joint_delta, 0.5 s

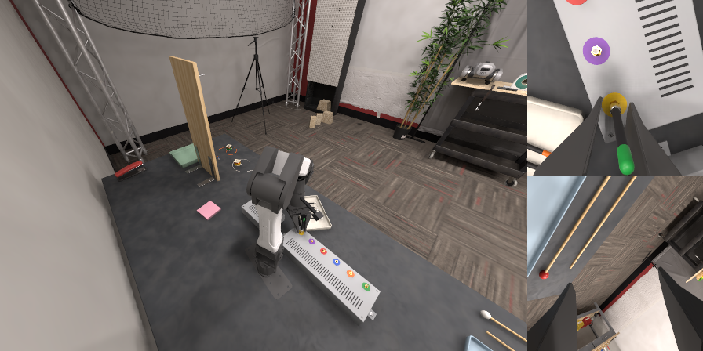R joints -9 -27 125 35 81 30, 363 -298 176, 74 4 -67, 37 81 46, 75. L joints -27 -2 126 70 78 40, 230 317 61, -11 -29 -95, -93 37 0, 24. Camera -112 70 656, 44 63 -64, 82 -57 0

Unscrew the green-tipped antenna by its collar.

L631575422545566274500
